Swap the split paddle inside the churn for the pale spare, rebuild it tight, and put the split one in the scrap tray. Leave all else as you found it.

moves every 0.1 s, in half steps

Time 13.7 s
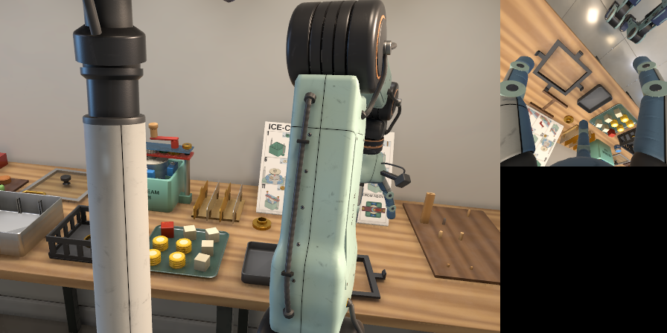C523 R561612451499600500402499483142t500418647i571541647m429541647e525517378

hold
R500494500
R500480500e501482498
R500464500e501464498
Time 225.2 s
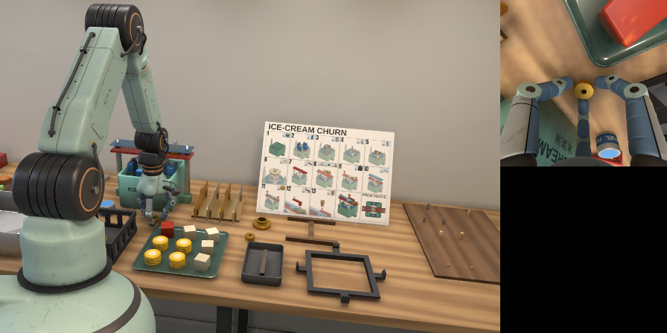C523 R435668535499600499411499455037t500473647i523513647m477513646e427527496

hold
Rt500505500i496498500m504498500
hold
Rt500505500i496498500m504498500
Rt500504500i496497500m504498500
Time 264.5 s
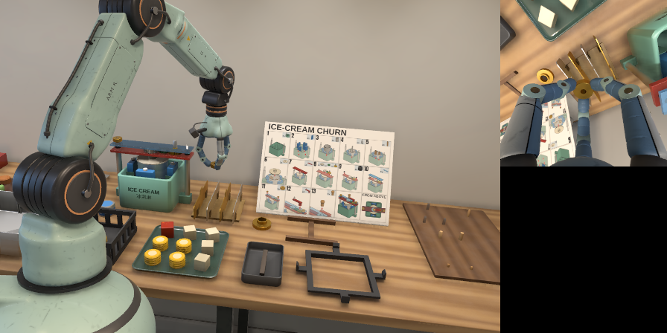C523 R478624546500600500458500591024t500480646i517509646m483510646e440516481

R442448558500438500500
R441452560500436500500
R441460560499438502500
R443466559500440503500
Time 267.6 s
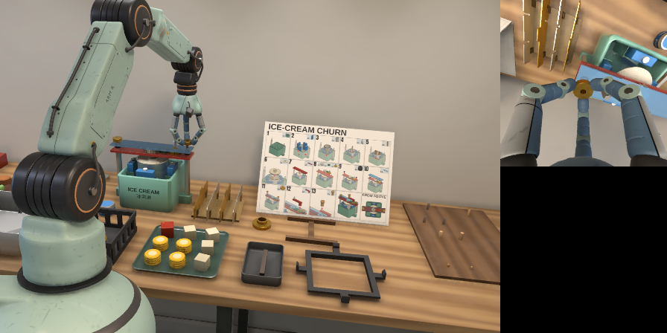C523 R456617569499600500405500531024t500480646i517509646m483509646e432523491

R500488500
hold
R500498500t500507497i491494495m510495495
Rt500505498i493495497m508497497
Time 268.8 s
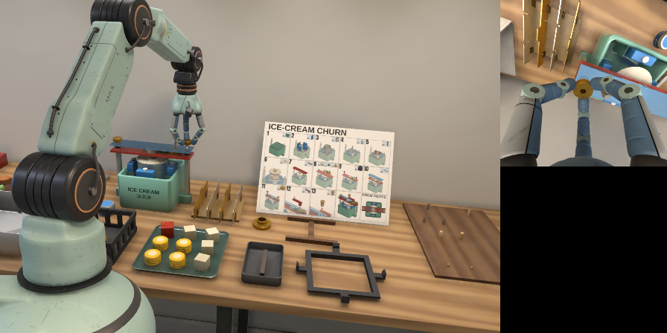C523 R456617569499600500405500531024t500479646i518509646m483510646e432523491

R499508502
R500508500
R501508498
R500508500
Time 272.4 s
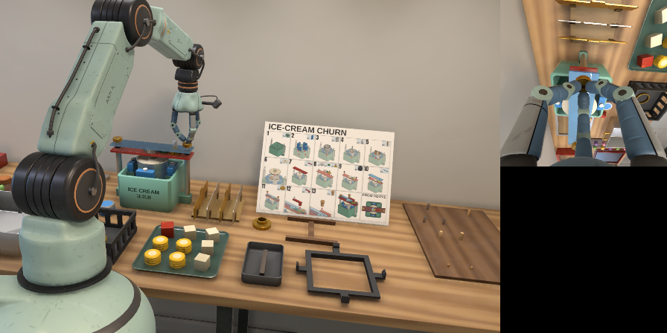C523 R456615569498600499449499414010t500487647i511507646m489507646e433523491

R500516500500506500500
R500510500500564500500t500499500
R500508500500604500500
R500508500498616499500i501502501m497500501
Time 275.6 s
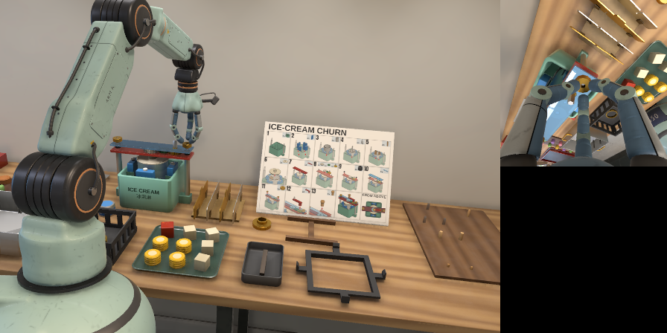C523 R456615569498600499492499400016t500485647i513509647m484509649e433523491

hold
R500500500500482500500
R500500500500436500500
R500500500500398500500m501500499
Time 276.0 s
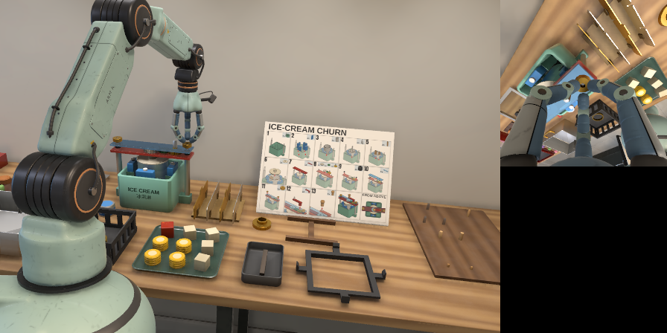C523 R456615569498600499514499401014t500485647i513508647m487507647e433523491

R500500500502384501500
R500500500502382501500
R500500500503380500500
R500502500503382500500
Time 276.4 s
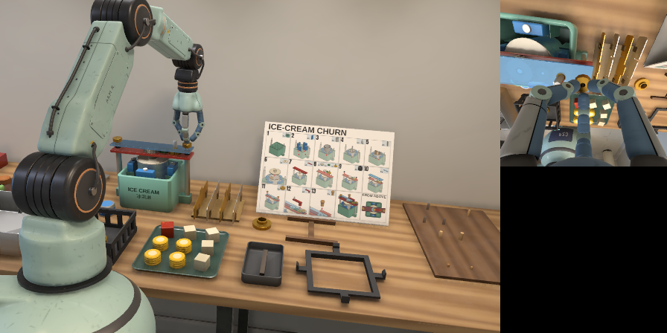C523 R456615569499600500591501458013t500485647i513508647m488507646e432522491

R500500500500380500500
R500500500500382500500
R500500500500382500500
R500500500500382500500
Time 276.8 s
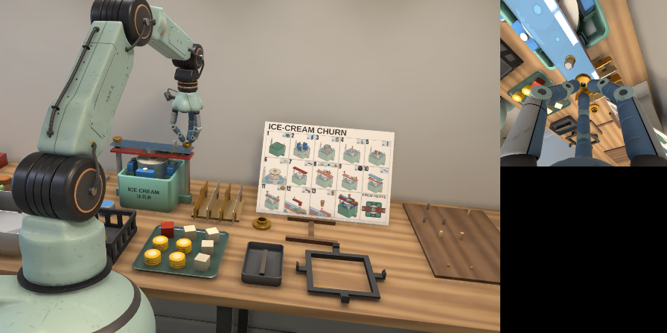C523 R456615569499600499589501546013t500485647i513508647m488507646e432522491

R500502500500384500500
R500500500502384501500
R500500500502382501500
R500500500500382500500
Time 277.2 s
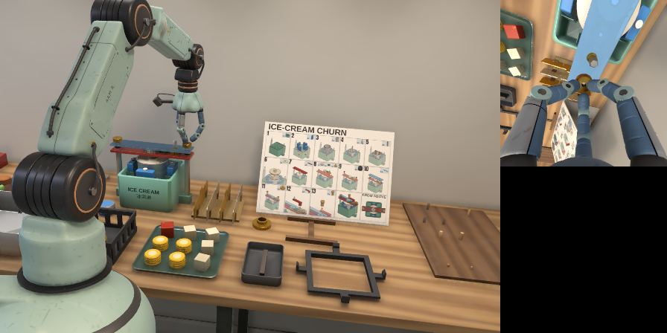C523 R456615569498600500520501598013t500485647i513508647m488507646e433522491

R500500500500382500500
R500500500500380500500
R500500500500380500500
R500500500502382501500
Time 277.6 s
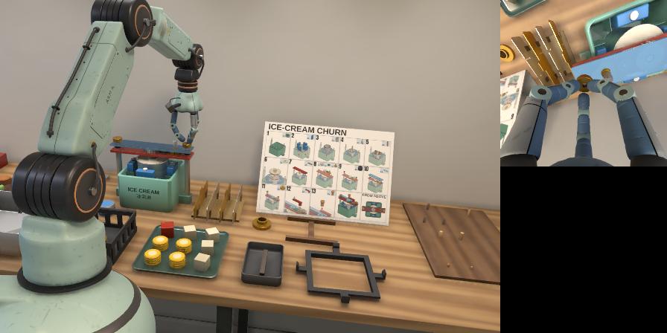C523 R456615569498600499445500583013t500485647i513508647m488507646e433523491

R500500500502382501500
R500500500501380498500
R500500500501380498500
R498500499500380500500
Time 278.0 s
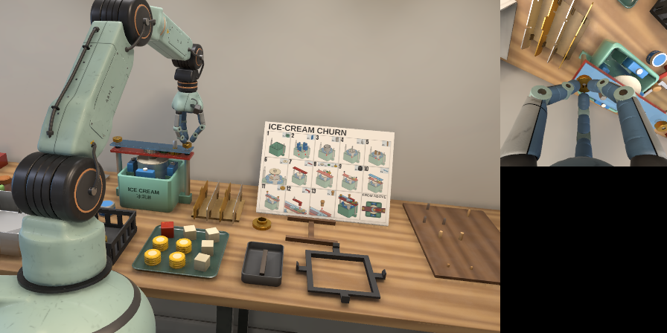C523 R456615569499600499400499497013t500485647i513508647m488507646e432522491

R500500500500382500500
R500500500502382501500
R500500500502382501500
R500504500500398500500
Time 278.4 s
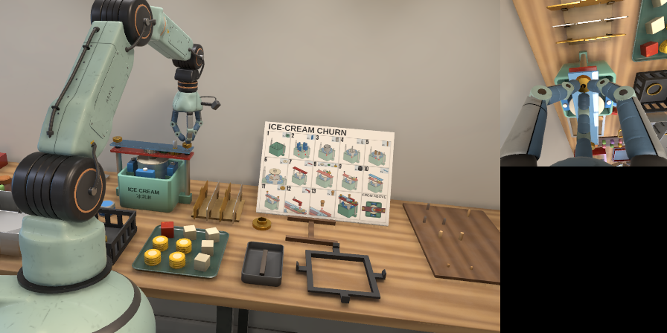C523 R456615569498600499439499421013t500485647i513508647m488507646e433522491

R500512500500448500500
R500516500500504500500
R500510500500562500500
R499508502500604500500
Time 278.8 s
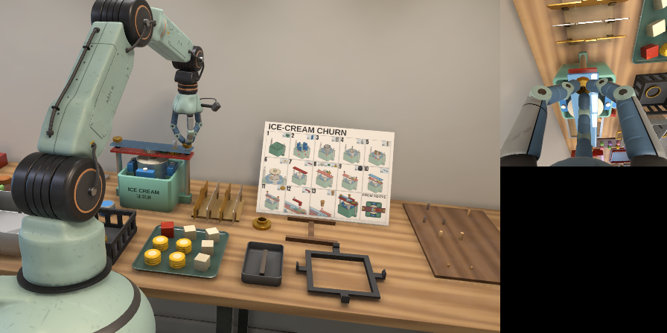C523 R456616569498600500426499432012t500485647i512506646m489508646e433523491

R499508502500618500500
R499508502500622500500
R499508502497620500500i501503501m498499501
R499508502497622500500
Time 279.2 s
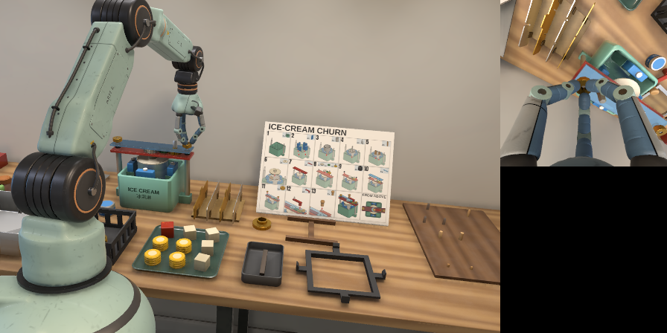C523 R456617569498600499401499515011t500485647i512505646m489508646e433523491

R500508500500622500500i501504502
R500508500500622500500m496499502
R502508501497620500500i501505502
R502508501497620500500
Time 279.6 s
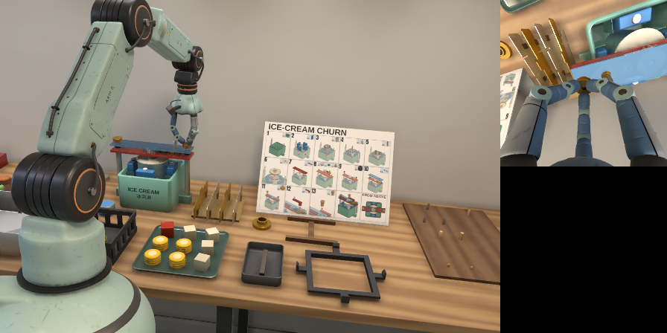C523 R456617569498600499450500587011t500485647i512506646m489507646e433523491

R502508501498622499500i501505502m496499502
R502508501498622499500m495499502
R502508501500622500500i501506502m495500502
R502508501500622500500
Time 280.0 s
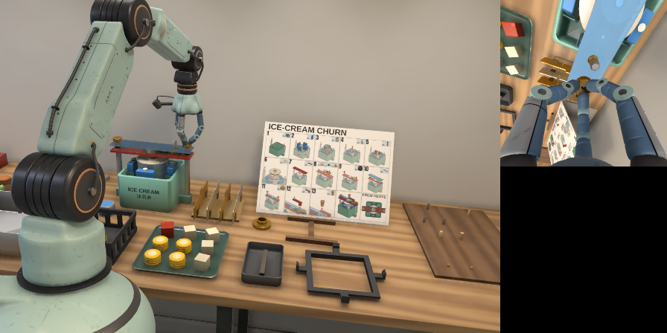C523 R456617569498600500538501593011t500486647i512506646m489506646e432523491

R503508500497620500500m495501502
R503508500497620500500m494501502
R503510500498620499500i502506502
R503510500498622499500i502507502m494502503
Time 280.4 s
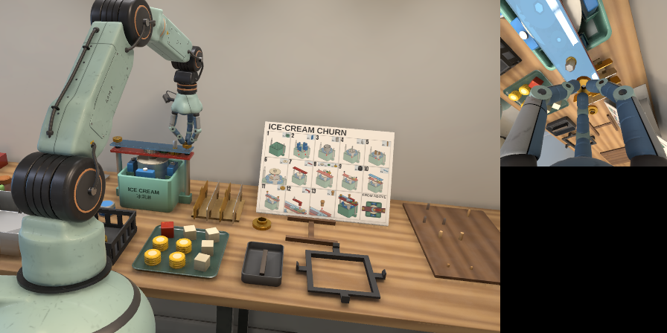C523 R456617569499600500596501528011t500486647i512506646m488505646e432523491

R503508500499622502500m494503503
R503508500499620502500
R501510498498620499500i503506502m494504503
R500510497498622499500
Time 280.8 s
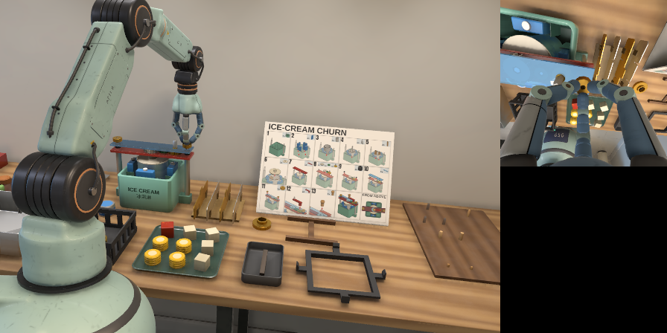C523 R456617569499600500582501443012t500486647i511508646m488506646e433523491

R500510497499622502500
R501510498499622502500i504504503
R501510498497622500500m493504503
R498506499497602500500
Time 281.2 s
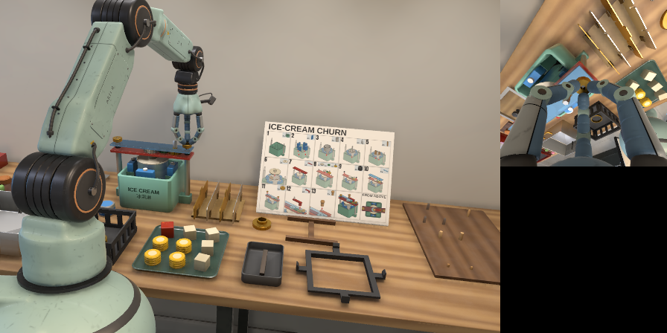C523 R456617569499600500507500400012t500486647i511508646m488507647e433523491

R498498499500556500500
R500492497500518500500
Ri502500500m499500500
Ri499496498m504498498
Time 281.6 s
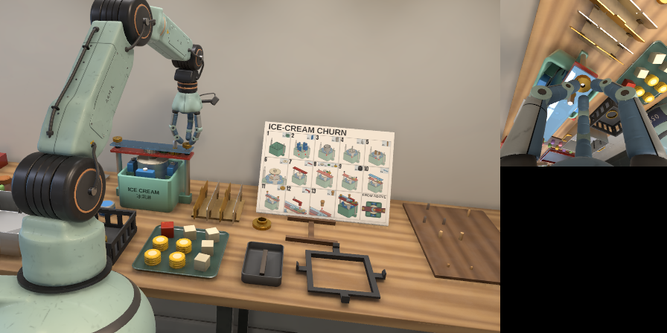C523 R456615569499600500492500400019t500485647i515511648m483510649e432522491

Ri498496498m505497498
hold
R500500500500482500500
R500500500500436500500
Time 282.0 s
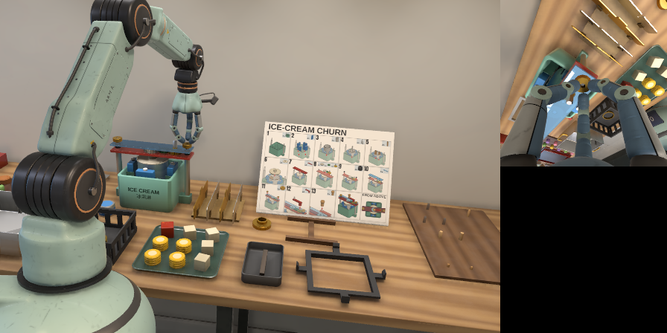C523 R456615569499600500504500400014t500485647i513508647m487507647e432522491

R500500500500398500500
R499500502500384500500
R500500500502382501500
R500500500502380501500
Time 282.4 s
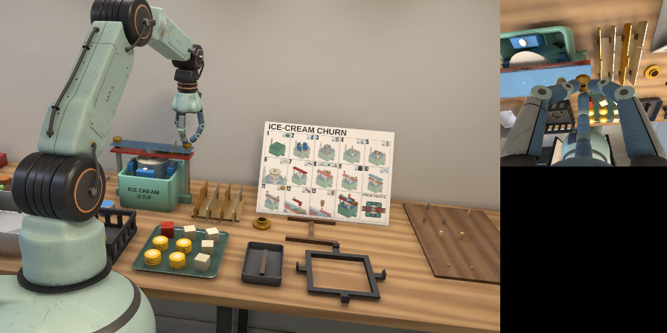C523 R456615569498600499580501439014t500485647i513508647m487507647e432523491

R500500500502382501500
R500500500500382500500
R502500501500382500500
R500500500502384501500
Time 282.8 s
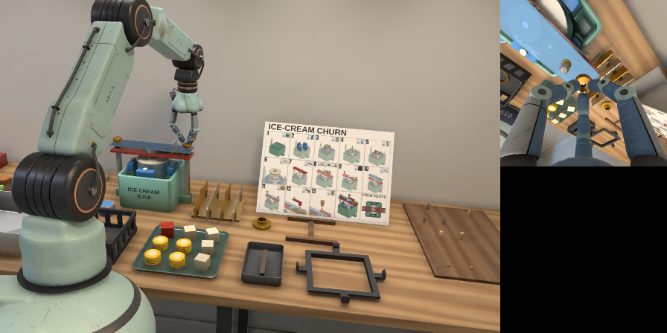C523 R456615569498600499597502524014t500485647i513508647m487507647e433523491

R500500500502382501500
R500500500500380500500
R500500500500382500500
R500500500502382501500
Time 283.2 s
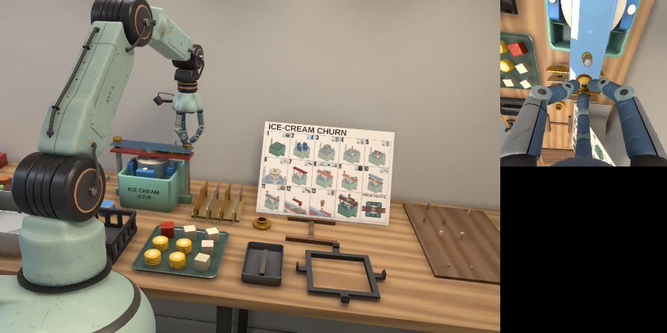C523 R456615569498600499541501591014t500485647i513508647m487507647e433523491

R500500500502380501500
R500500500501382498500
R500500500501382498500
R500500500500384500500
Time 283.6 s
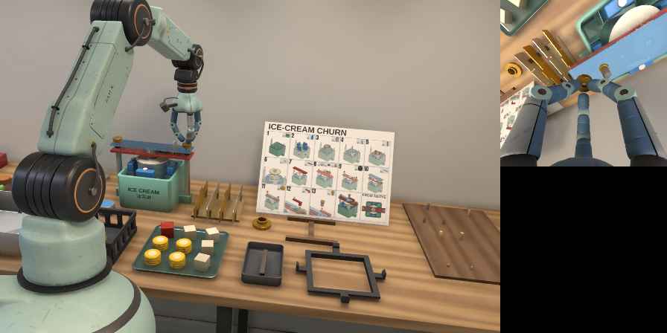C523 R456615569499600500455500589014t500485647i513508647m487507647e432522491

R500500500500380500500
R500500500500382500500
R500500500500382500500
R500500500502382501500
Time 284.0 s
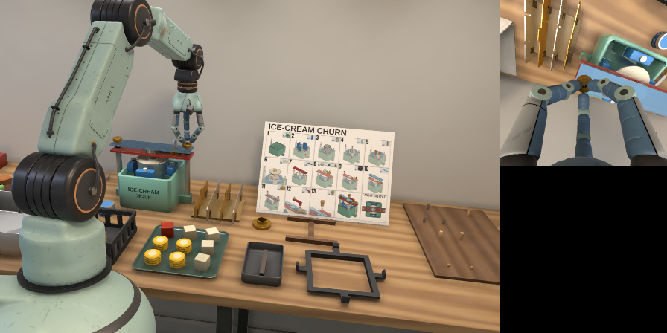C523 R456615569499600499402499519014t500485647i513508647m487507647e432523491

R500500500502382501500
R500500500500382500500
R500500500500382500500
R500500500500380500500
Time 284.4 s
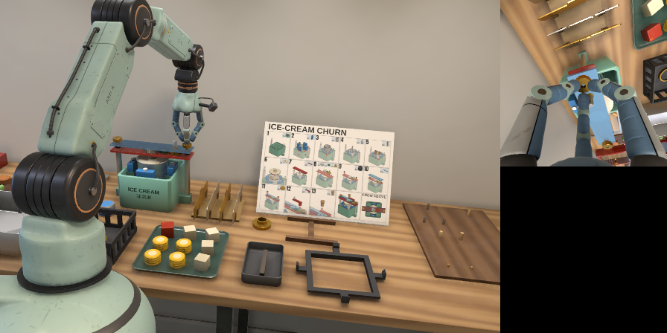C523 R456615569498600499424498435014t500485647i513508647m487507647e433523491

R500504500503400500500
R500512500503448500500
R500516500500502500500
R500510500500562500500
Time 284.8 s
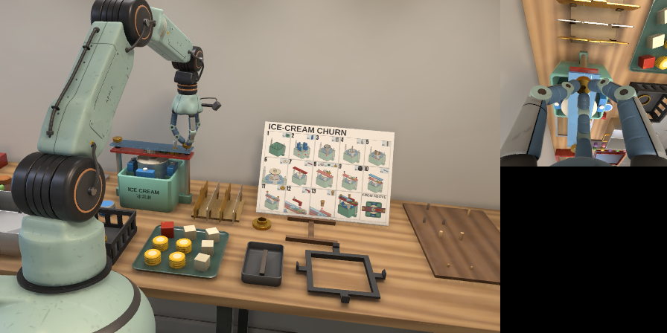C523 R456617569498600500441499419013t500485647i514508647m489507646e433523491

R502508501498604499500
R502508501497618500500i499500500
R502508501497624500500
R502508501498622499500m496499502
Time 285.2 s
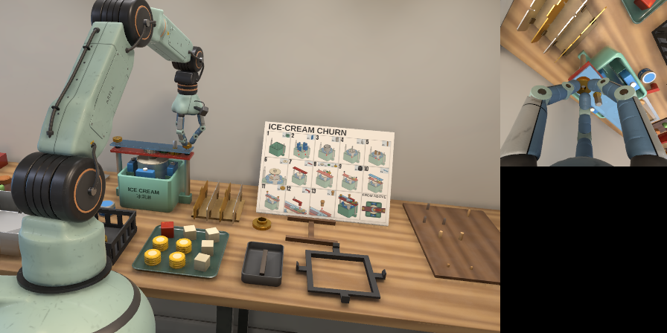C523 R456617569498600499400498493013t500486647i514508647m490509646e433523491

R502508501498620499500i498499499
R502508501500620500500m495498502
R502508501500620500500
R503508500497624500500i497500499m494498502
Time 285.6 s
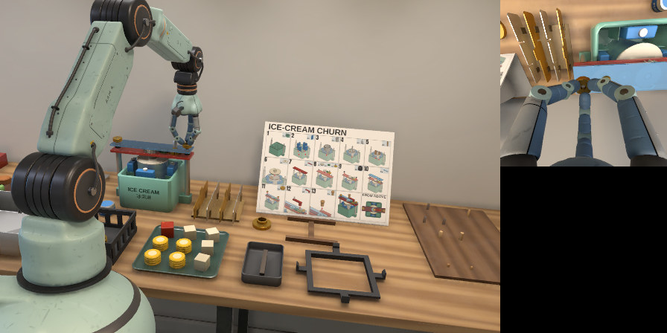C523 R456617569498600500433499574013t500485647i514507647m490508646e432523491

R503508500497622500500i496500499
R503508500497620500500m493498503
R503508500497620500500m492498503
R504508498498620499500
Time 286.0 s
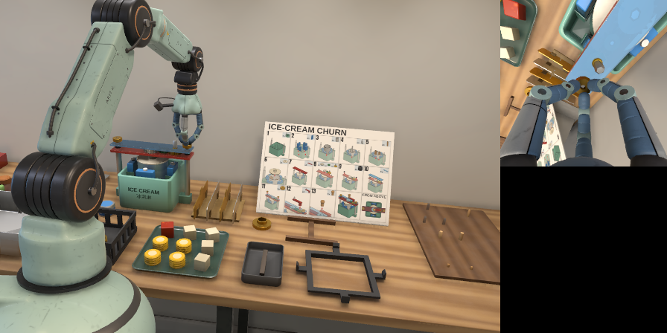C523 R456617570498600500516501599012t500485647i514507647m490507645e433523491

R503508497498620499500i496499499m492499503
R503508497499622502500m491499504
R503508497499624502500
R503508497497622500500i496499498m490499504
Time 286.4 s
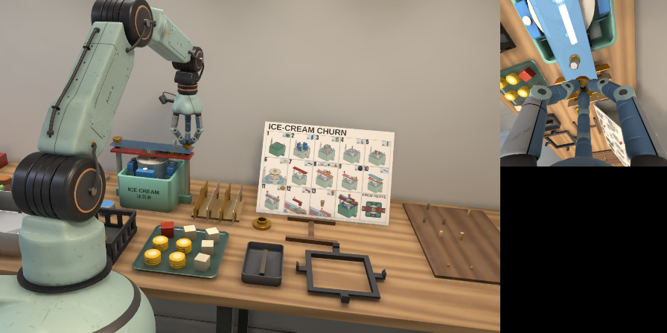C523 R456617570498600500587501549012t500485647i513507647m490506646e433523491

R500508497497620500500
R500508497497622500500m489500504
R498508496499620502500m489501504
R498508496500622500500
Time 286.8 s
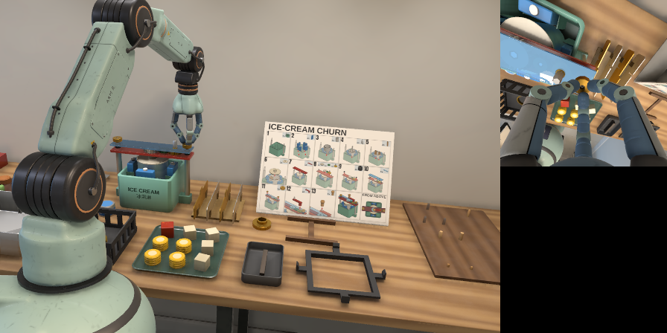C523 R456617569498600500593501462012t500485647i512507647m489506646e433523491

R497508497498622499500i496499498m488501504
R498508499497622500500t500501499m488502504
R498508499499620502500
R497508500500620500500t500501500m488502504
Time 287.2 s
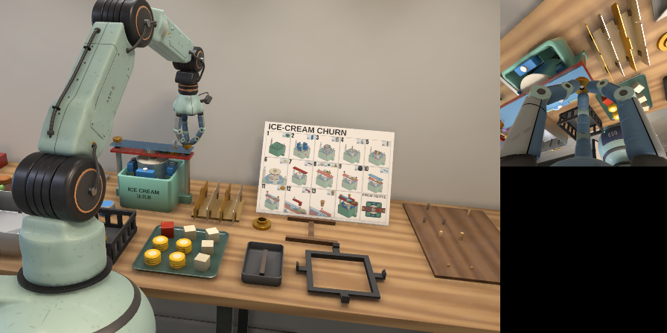C523 R456617569499600499528500404012t500485646i511508646m488506646e433523491

R497506500500604500500i498499499
R497498500500558500500i500499500m489502504
R497492500i502500501m489502504
R497494500i503500501m494502502
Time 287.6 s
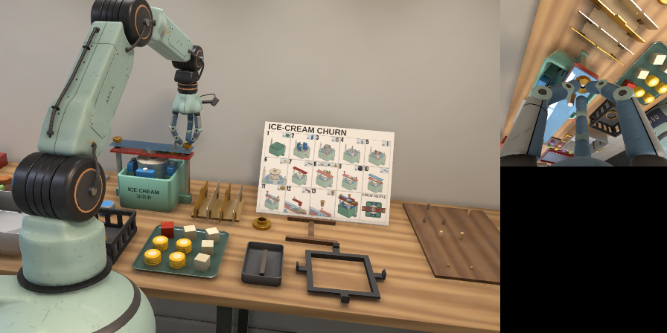C523 R456616569499600500492500400017t500486647i511507646m478508650e432523491

Rm506500498
Rm509499497
Rm508499497
R500500500500482500500
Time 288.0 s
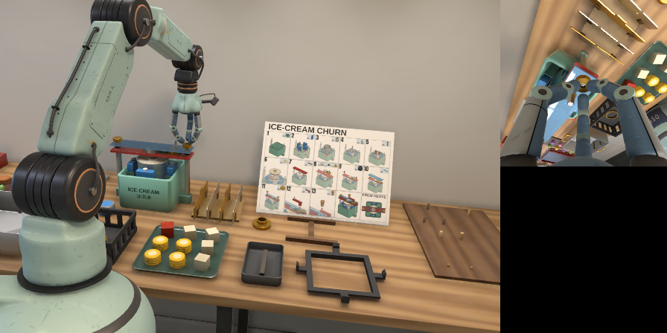C523 R456616569499600500494500400013t500486647i512507646m486507647e432522491

R500500500500436500500
R500500500500398500500m501500500
R500500500500384500500
R500500500502382501500
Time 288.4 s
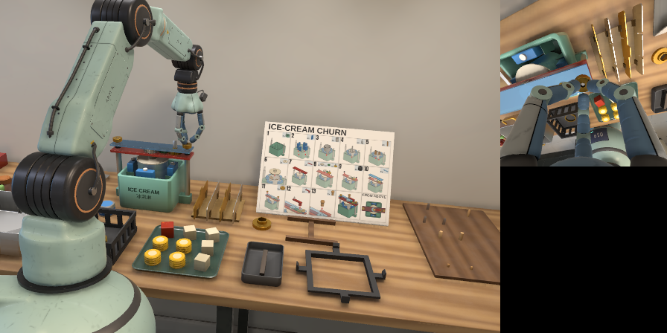C523 R456616569499600499564500423013t500486647i512507646m487507647e432523491

R500500500502382501500
R500500500500382500500
R500500500500382500500
R500500500502380501500
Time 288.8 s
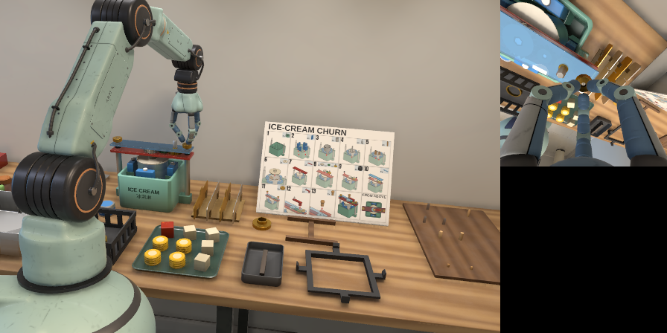C523 R456616569498600499600502502013t500486647i512507646m487507647e432523491

R500500500502380501500
R500500500500382500500
R500500500500382500500
R500500500502382501500
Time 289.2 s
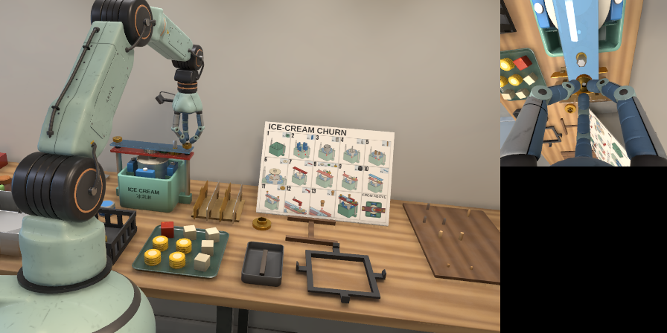C523 R456616569498600499560502580013t500486647i512507646m487507647e432523491

R500500500502382501500
R500500500500382500500
R500500500501384498500
R500500500503380500500
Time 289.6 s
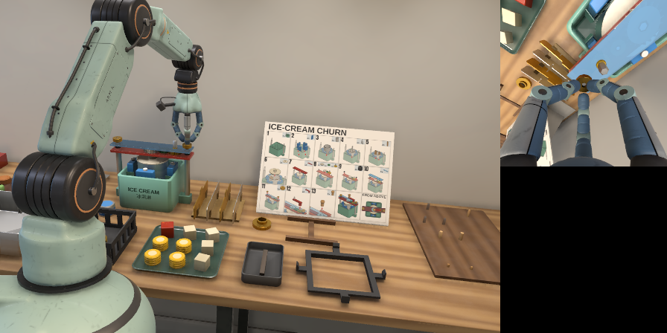C523 R456616569499600500487500599013t500486647i512507646m487507647e432523491

R500500500500380500500
R500500500500382500500
R500502500500382500500
R500500500500382500500
